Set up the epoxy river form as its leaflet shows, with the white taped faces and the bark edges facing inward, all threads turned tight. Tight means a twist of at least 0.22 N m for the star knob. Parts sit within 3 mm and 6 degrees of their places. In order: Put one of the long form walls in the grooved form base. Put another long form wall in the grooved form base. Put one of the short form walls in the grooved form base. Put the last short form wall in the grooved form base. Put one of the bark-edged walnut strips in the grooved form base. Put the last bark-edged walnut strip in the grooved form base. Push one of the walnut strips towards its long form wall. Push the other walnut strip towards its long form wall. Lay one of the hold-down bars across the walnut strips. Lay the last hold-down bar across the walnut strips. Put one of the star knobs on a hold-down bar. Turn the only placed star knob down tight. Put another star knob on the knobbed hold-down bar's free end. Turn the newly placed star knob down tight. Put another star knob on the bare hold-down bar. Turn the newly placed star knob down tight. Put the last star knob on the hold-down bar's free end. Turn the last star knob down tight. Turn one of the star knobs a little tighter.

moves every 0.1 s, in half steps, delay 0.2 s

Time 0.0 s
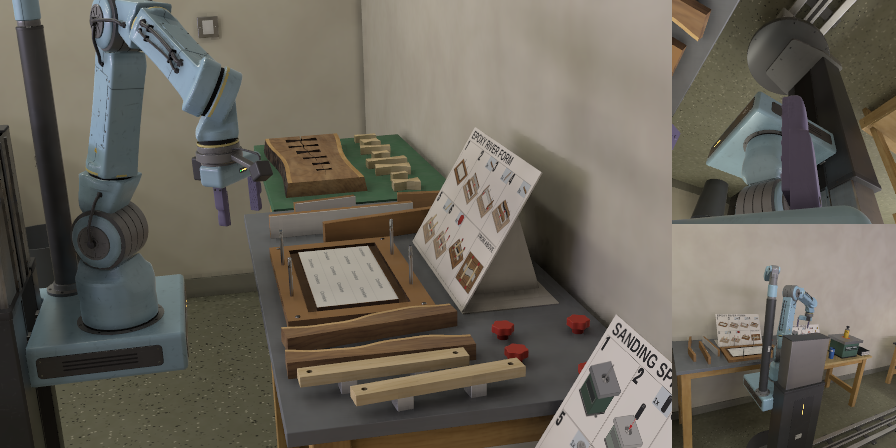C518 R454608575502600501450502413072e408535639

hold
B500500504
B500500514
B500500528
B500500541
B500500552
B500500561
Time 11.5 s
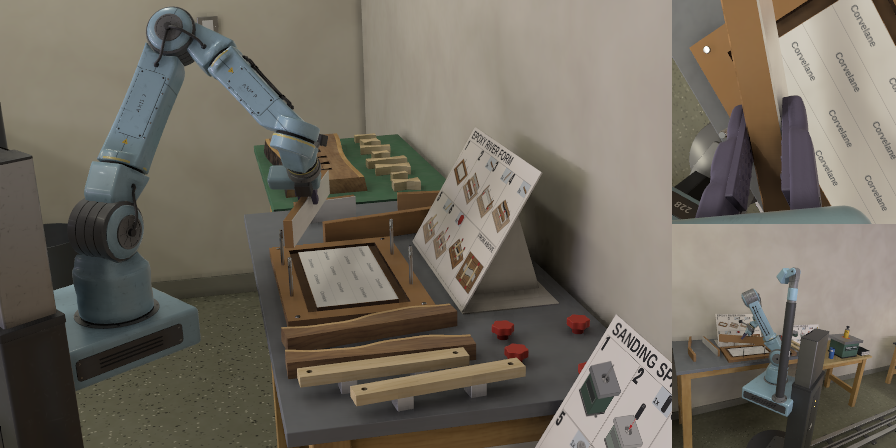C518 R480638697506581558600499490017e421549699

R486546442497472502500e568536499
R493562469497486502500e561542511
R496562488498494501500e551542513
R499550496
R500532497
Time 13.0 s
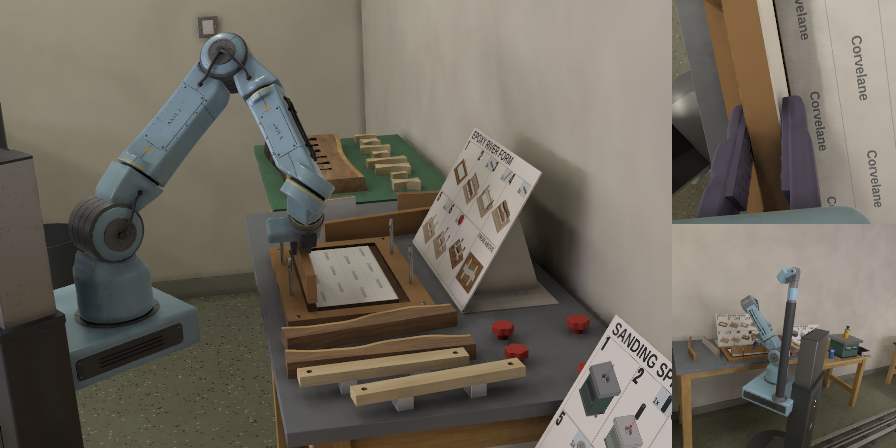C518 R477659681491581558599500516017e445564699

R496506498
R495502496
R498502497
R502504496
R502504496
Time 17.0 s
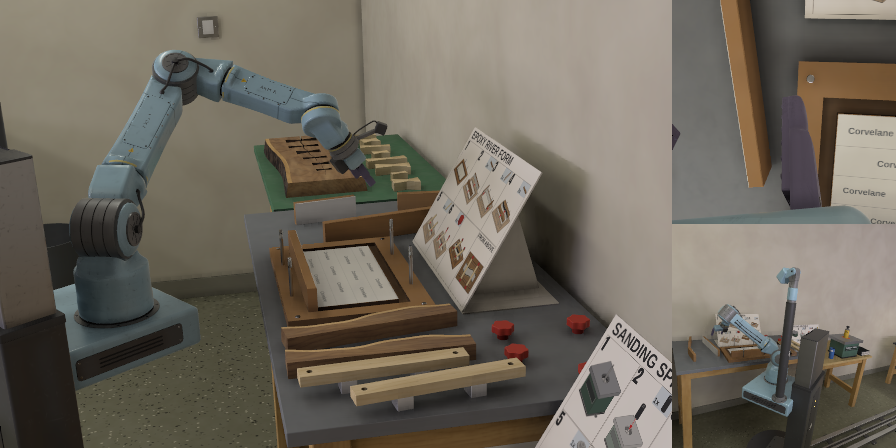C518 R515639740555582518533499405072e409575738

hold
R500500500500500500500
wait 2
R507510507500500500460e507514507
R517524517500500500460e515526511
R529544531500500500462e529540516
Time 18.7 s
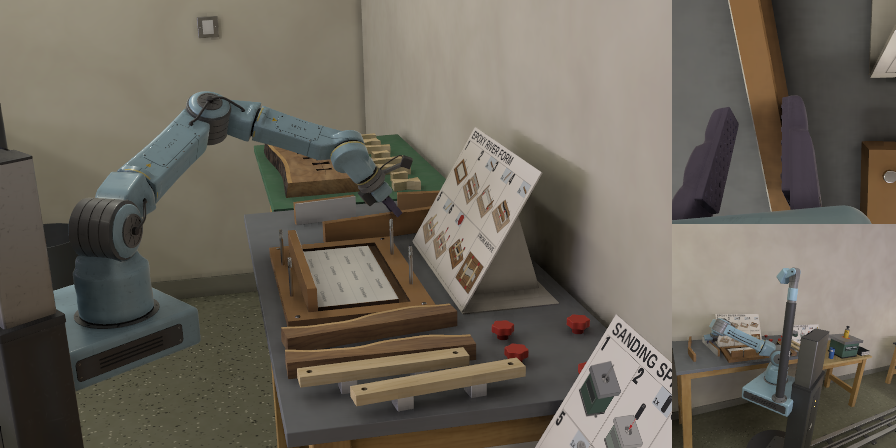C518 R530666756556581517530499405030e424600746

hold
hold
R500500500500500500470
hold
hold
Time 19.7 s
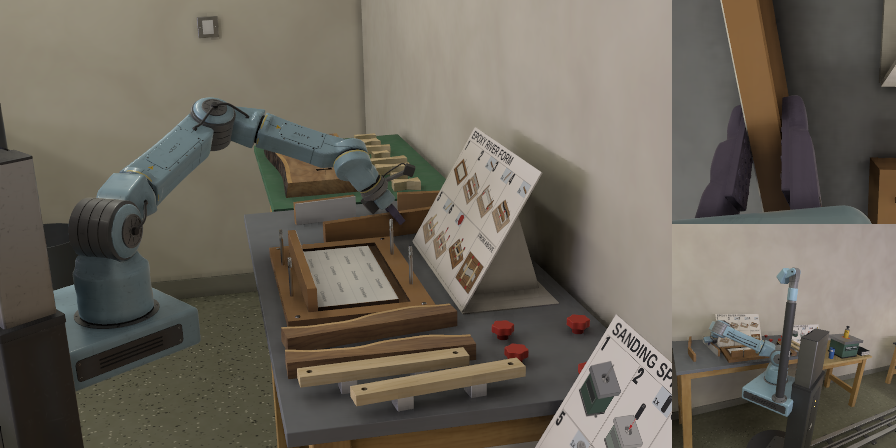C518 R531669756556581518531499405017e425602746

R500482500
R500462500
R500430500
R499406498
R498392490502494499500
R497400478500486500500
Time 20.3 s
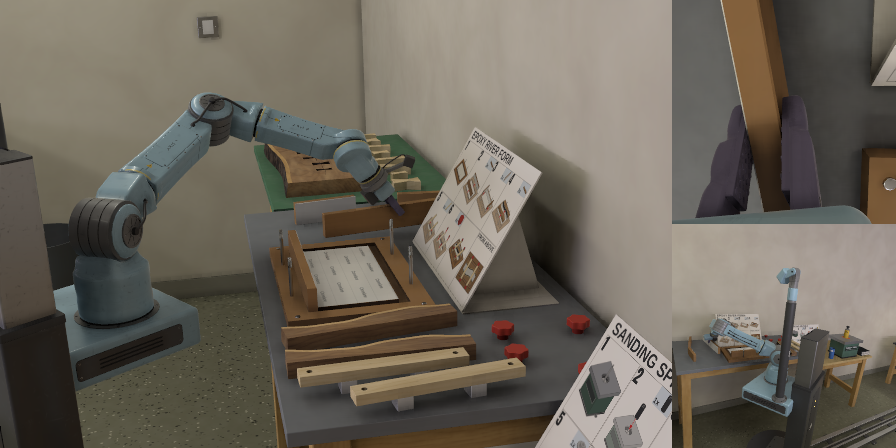C518 R531658756556581518531499405017e423595744

R495428455500474500500e506434459
R492458437502462499500e516434450
R491480428502456499500e526440443
R490492426500456500500
R488498428501456502500
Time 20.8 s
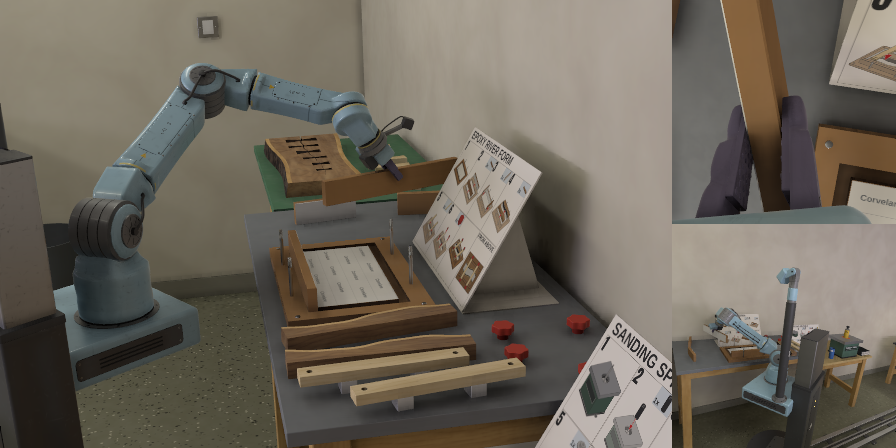C518 R529639745551580531553499415017e425577732

R488500428501456502500
R489500425500456500500
R487500426500456500500
R489500425498456501500
R489500425498456501500
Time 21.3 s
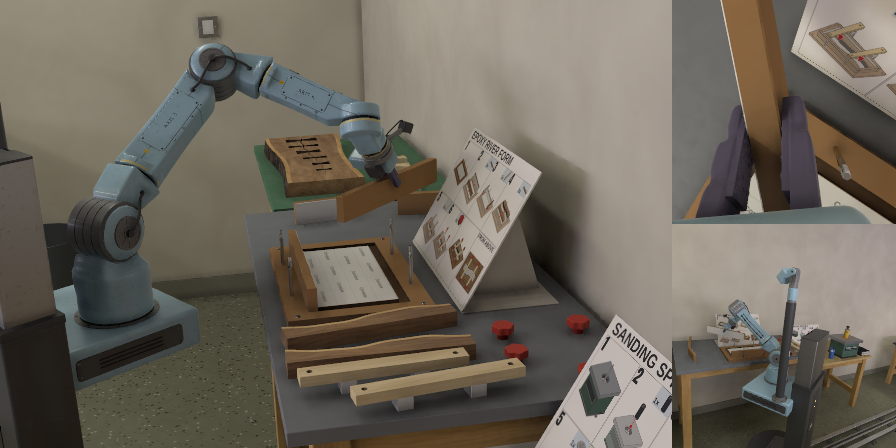C518 R526638725533580549583499445017e436568715

R489500425500456500500
R487500423501456502500e545504446
R487500423500456503500
R489504425498458501500
R488518428500460500500
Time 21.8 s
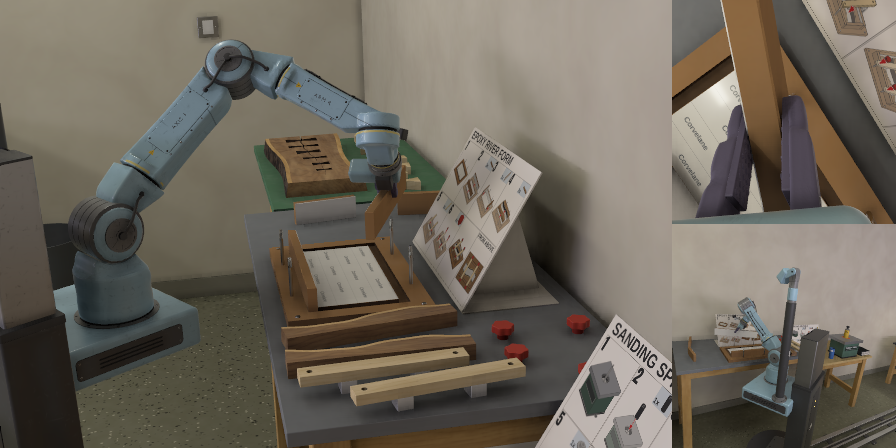C518 R523638705509581558599500484017e448567700

R490534436500464500500
R494552460498476501500
R498564480498490501500
R498558494500496500500
R499542498
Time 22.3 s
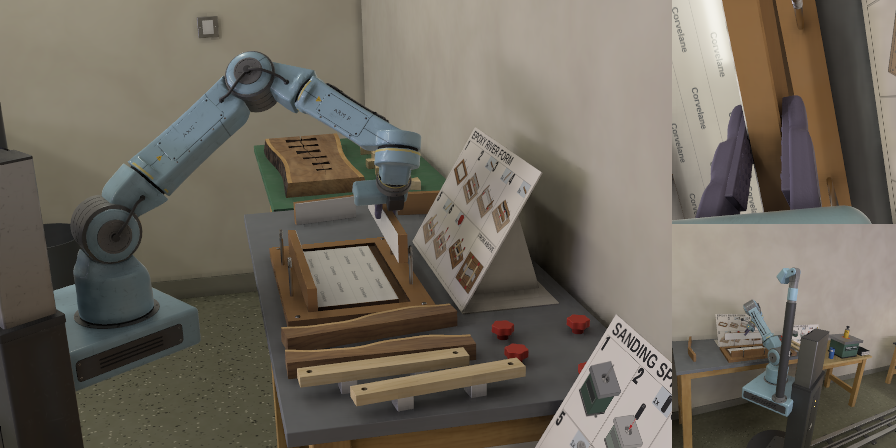C518 R521647689491581558599500515017e458574692

R500520500
hold
hold
R498510501501502502500
R497524502
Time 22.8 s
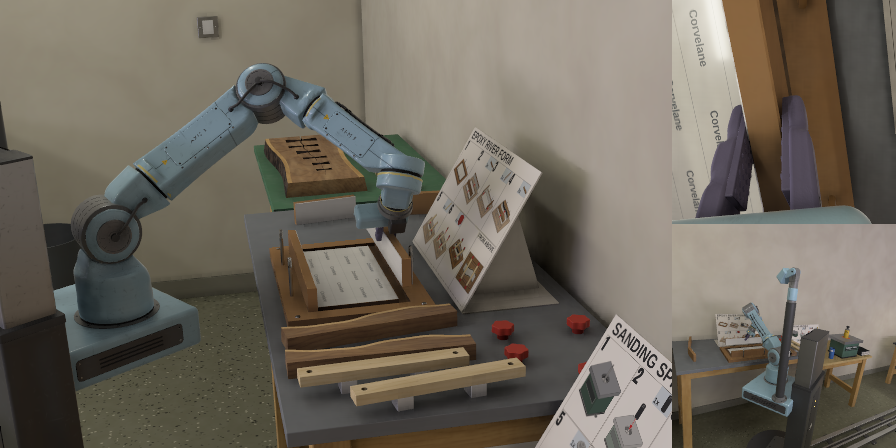C518 R521655689490581558599500516017e460577692

R498530501501502502500
R498526501501500502500
R498520501
R500516500
R503508500
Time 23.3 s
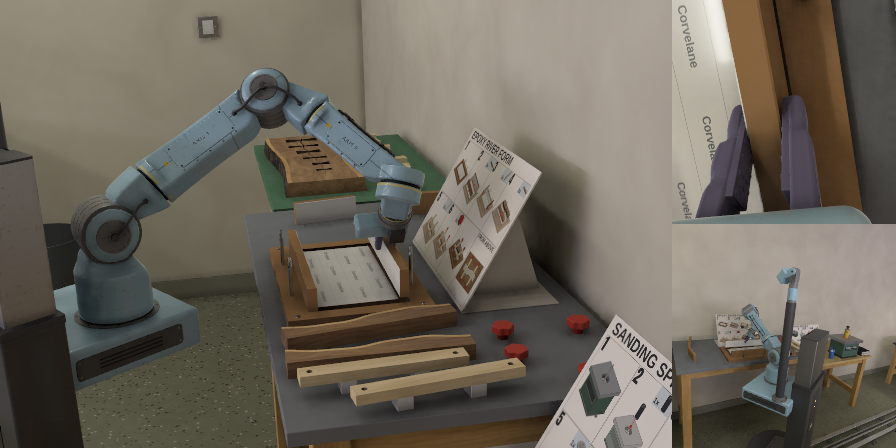C518 R520662689490580559599501516017e463581693

R506502498
R503502498503500500500
R500502493
R501504494
R500506497497500500500
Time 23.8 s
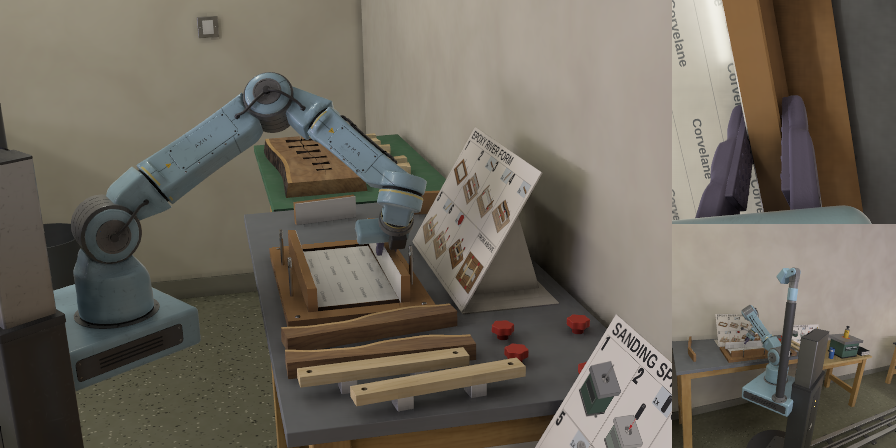C518 R521664689489580559599502515017e464582693

R500508497496500498500e500508514
R502508499
R502508499
hold
R500504497
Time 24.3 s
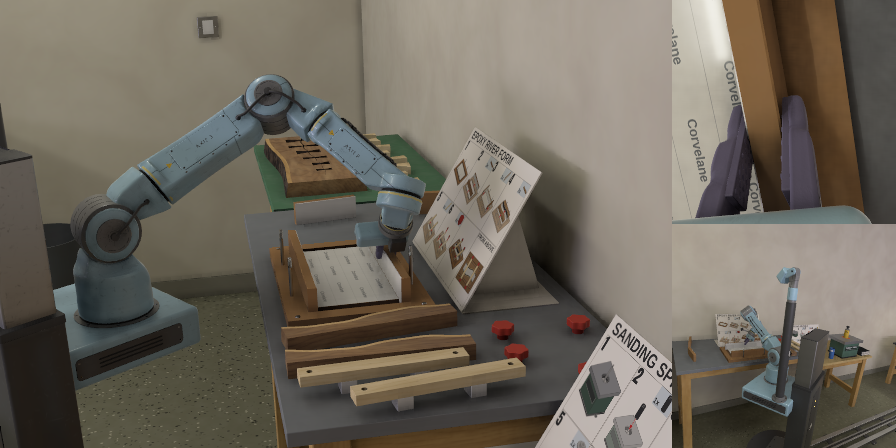C518 R520666689490581558599501516017e464584695

hold
hold
R502504499498502501510
R502504499498502501509
hold
R498500501
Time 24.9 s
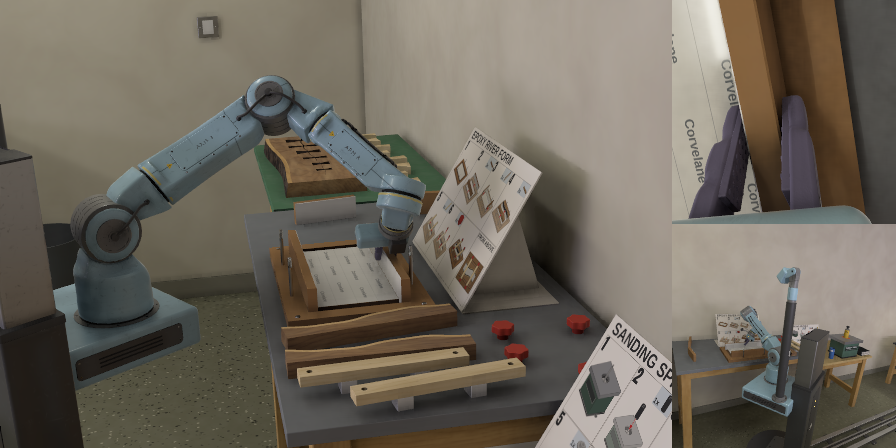C518 R521666689490581558599501515027e464584695

R500498500
R503492500
R503478500
R502462499
R500444500
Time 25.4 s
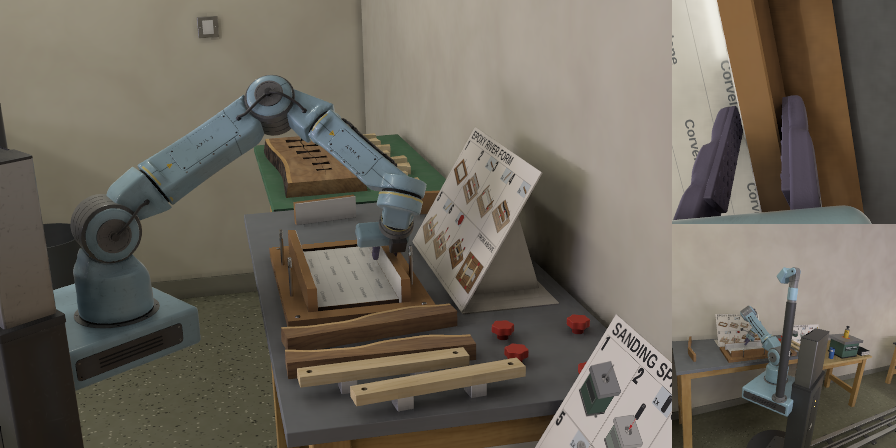C518 R521664689490581558599501515026e463583694

R501428502
R491428519497506500540
R478442545491520501540
R467466572488532504540
R461488586488538504533e423474581
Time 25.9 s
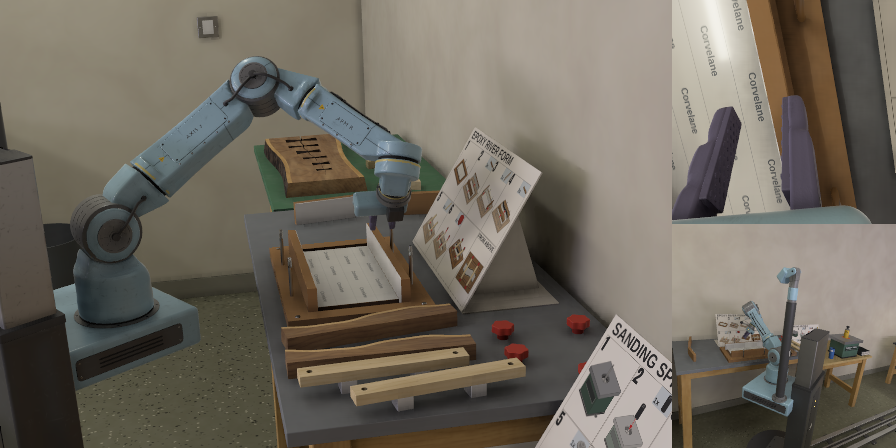C518 R519647694494583556600502508039e454571696

R459500588490540502500
R458502590490542502500
R458502590491542501500
R457504592492542499500
R458502590493542497500e406502568
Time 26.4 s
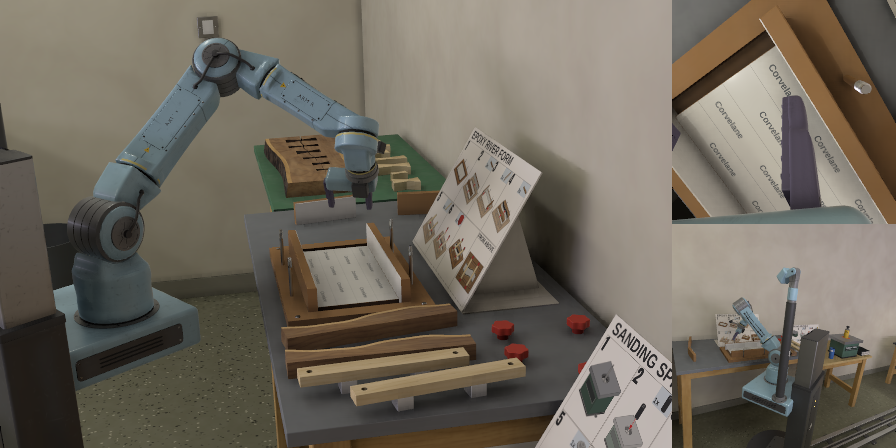C518 R508646718512588546595503470072e432565717

R458500590496542498500e407510566
R458502590498542497500
R458502590498544497500
R457502589501544494500
R458502590503542493500
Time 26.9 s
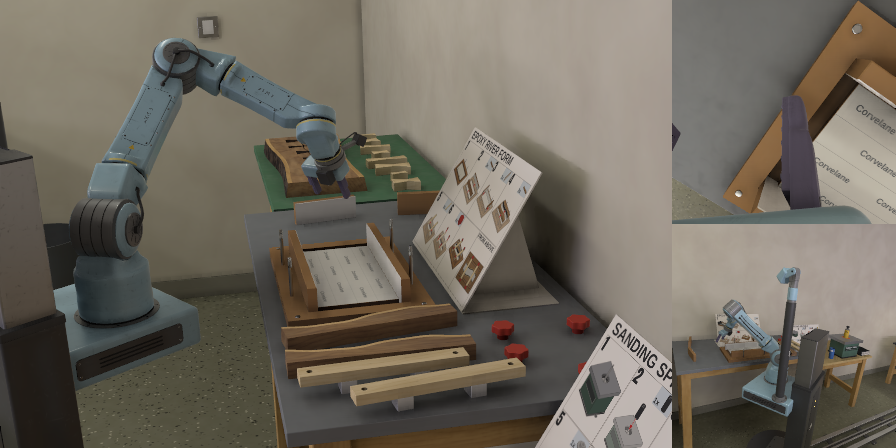C518 R496646742531589533575499434072e406568733

R458500590503542490500e410544549
R458500590503542490500e411556548
R459500588506540491500e420558542
R463500580508536490500e428560536
R470500565508530490500
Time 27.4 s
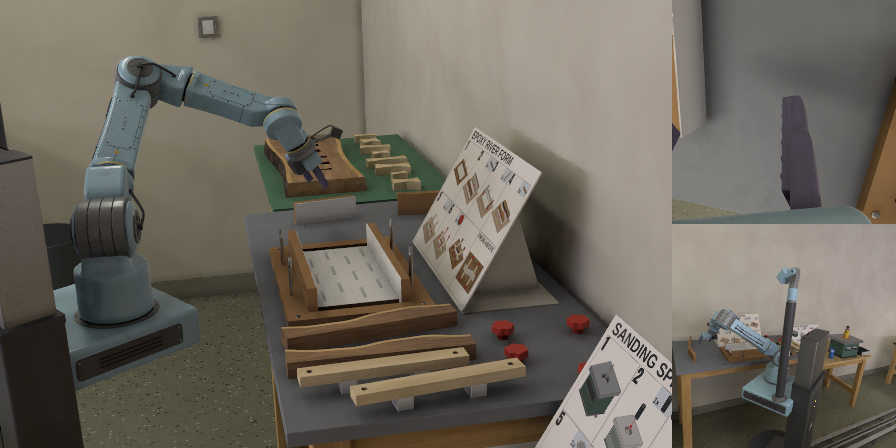C518 R484646767549585521543497410072e382580745

R479500544505520494500
R489500522503510498500
R496500508502504499500
hold
hold
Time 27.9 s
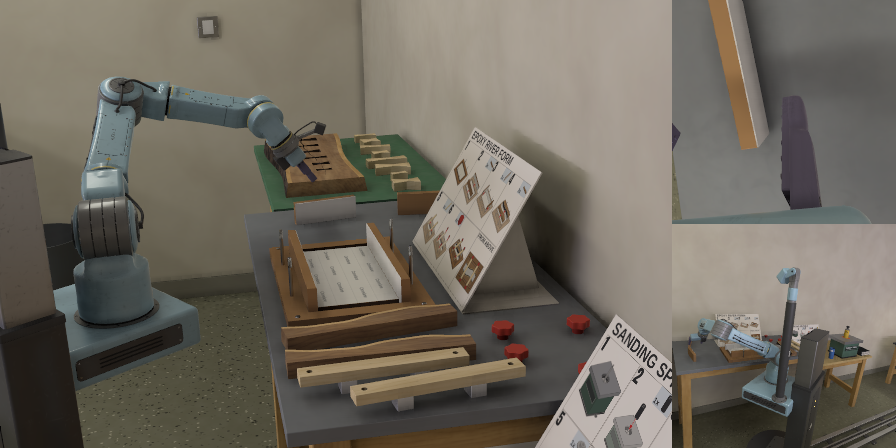C518 R479646778556581516528499404072e373589750

hold
R504510509500500500460
R511524522500498500460
R519542541499498498460
R521554551499498498500
R519554545
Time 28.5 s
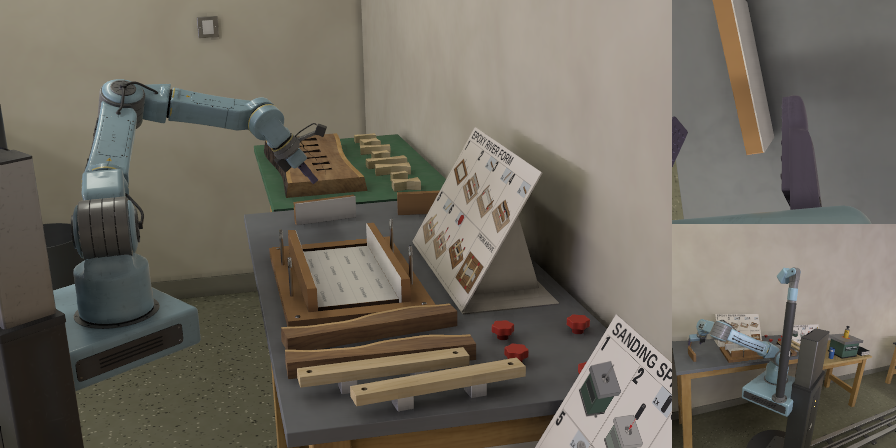C518 R481649781556581516528499404054e376593752

R517546527500498500500
R513544515
R511544509
R511536505
R510530503
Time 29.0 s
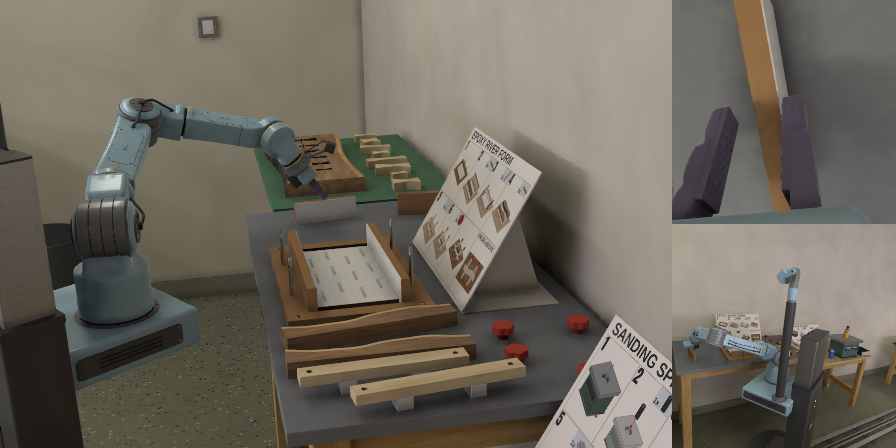C518 R485663790556581516529498404030e382604756

R505516504
hold
R499500498
R499500498500500500470
hold
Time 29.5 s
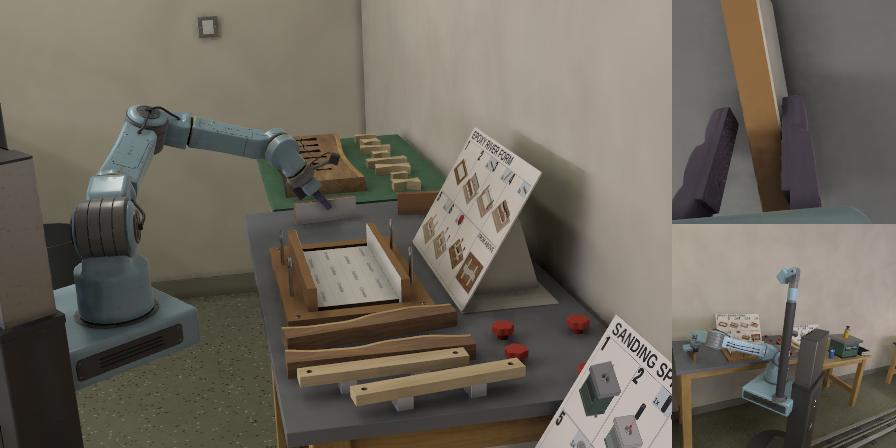C518 R487669791556581516529499404030e384606757

hold
hold
hold
hold
hold
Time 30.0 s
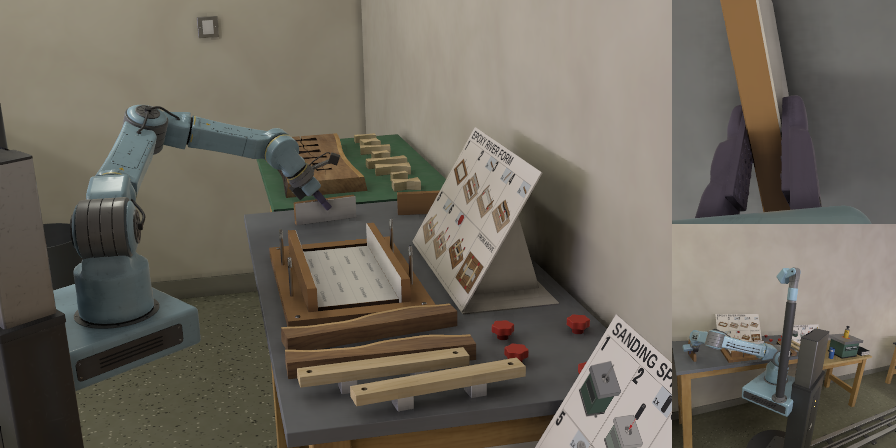C518 R487669790556581516529499404017e384606757

hold
R500484500
R500462500
R500430500e496470491
R500406500e495458486
R500396490e496446481
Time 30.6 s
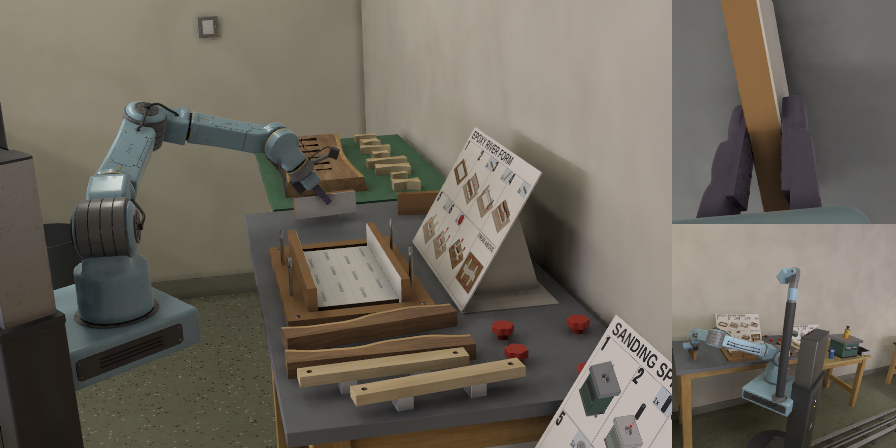C518 R487660790556581516529499404017e383602756

R503400473500502500500e497444478
R505428441500504500500
R507458412500506500500
R508482397500506500500
R507494392500506500500
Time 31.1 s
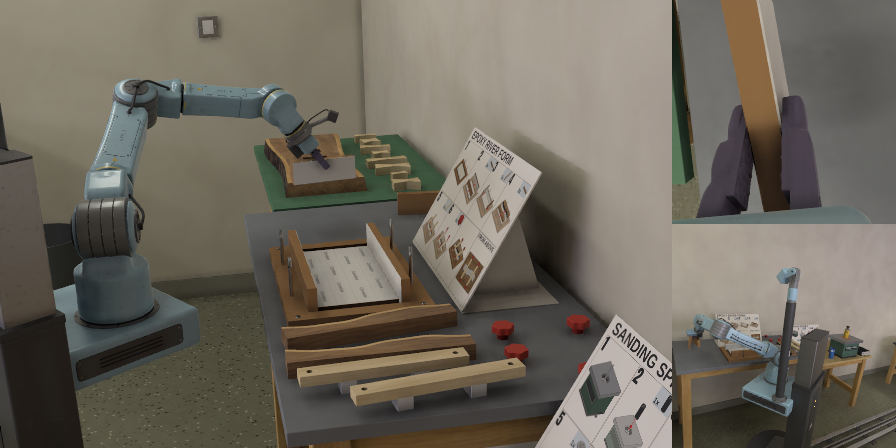C518 R488639778557581515527499404017e381587750

R507500392498506501500
R507500392498506501500e508466480
R508500389500508500500e512466479
R508500389500508500500e517464476
R507500392500506500500e523464474
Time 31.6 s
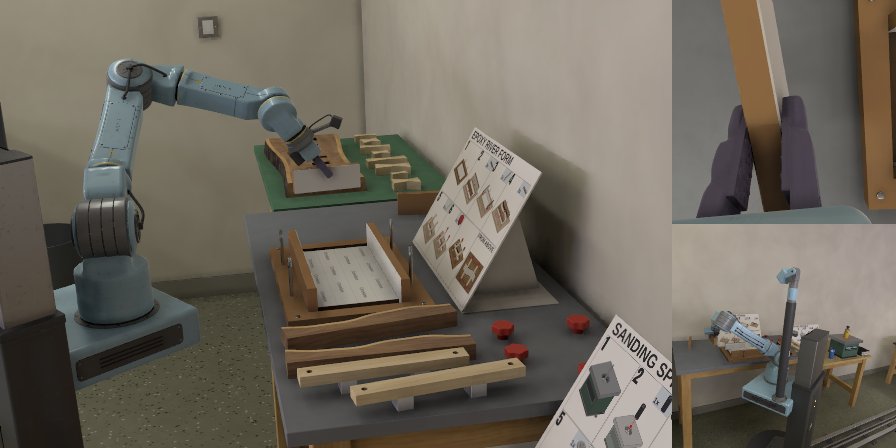C518 R490638748557581511521499402017e382576743

R507504395500506500500e528468473
R506524415500506500500e533482484
R505544441e535500497
R504548470
R500540490
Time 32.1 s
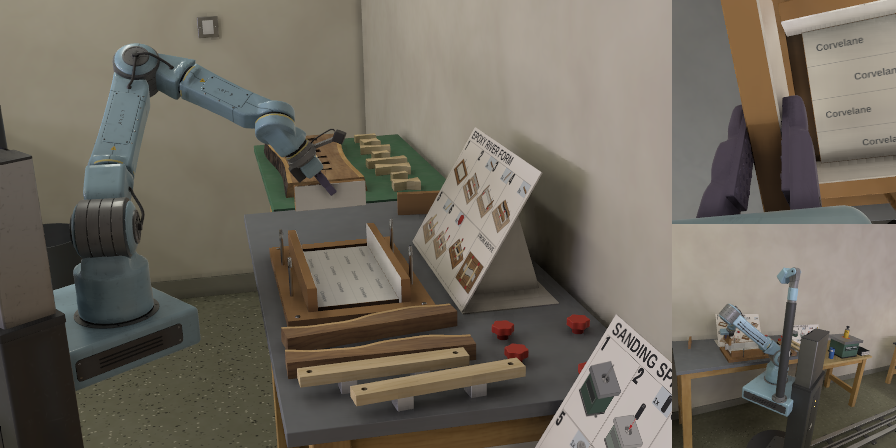C518 R492643724558581509517499401017e390570738

R499522498
hold
hold
hold
hold
hold
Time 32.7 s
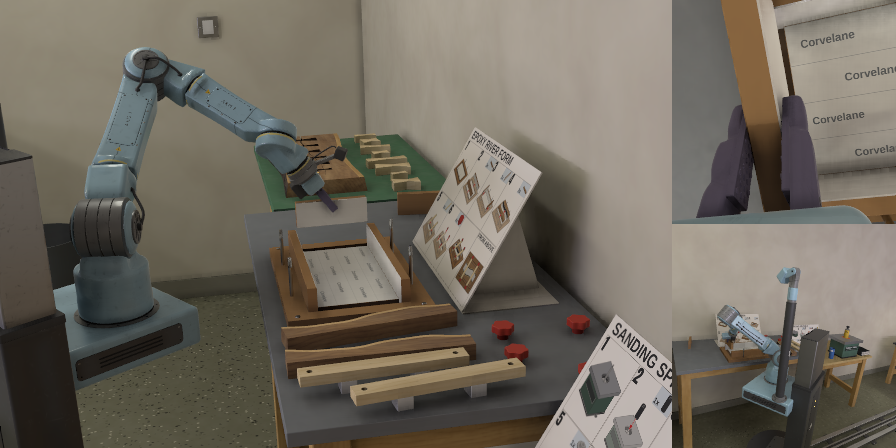C518 R492648722558581508516498401017e392572740

R500502500501502494500
R500504500503502490500
R498508501503500493500
R499510498500500497500
R496508498
R494506499
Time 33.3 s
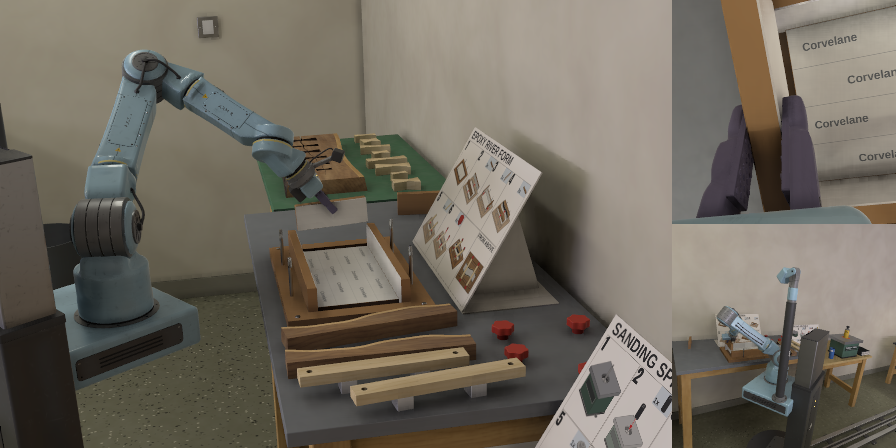C518 R492650722562578509516499401017e392574741

R497506500500500503500
R500512500499500506500
R503522500500500507500
R504530499499500506500
R504536499
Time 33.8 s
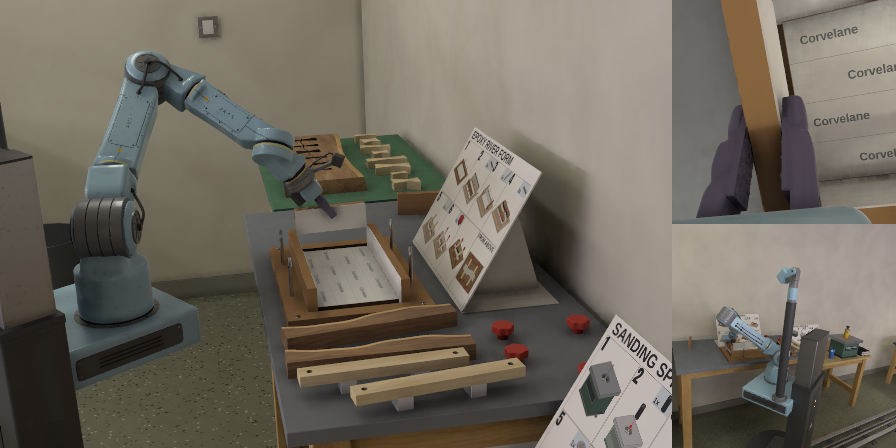C518 R492653722559580508516499401017e393575741

R502536499
R499530498
R500522500
R498512504
R499506508
